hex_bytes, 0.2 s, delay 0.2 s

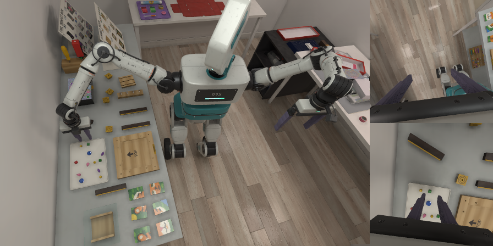R -438 1032 496, 0 100 0, 96 0 28, 39. L 534 696 433, 0 100 0, -99 0 -11, 128. Base. Camera 1121, 9 85 52, 99 -10 0

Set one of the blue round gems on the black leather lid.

7257CC8F280680571DB1C800800800800800800000800800800
